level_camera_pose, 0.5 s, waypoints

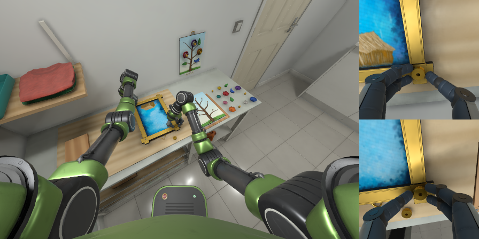R -27 683 428, 4 100 1, 91 -4 42, 22, tips 0 -20 145, 12 19 147, -12 20 146. L -363 683 622, 4 100 1, -97 4 -25, 22, tips 0 20 145, 12 -19 146, -12 -20 146. Base. Head 0 55. Camera 1538, 0 82 57, 100 0 0
R493671357504600501591496542022t500500500i500500500m500500500 L409671405504600501403504475022t500500500i500500500m500500500 B500500500 E500500

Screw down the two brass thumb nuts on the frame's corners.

R493671357504600498587495451003t500507498i500496498m500496500 L409671406503600497423504564002t500489496i500509497m500508498
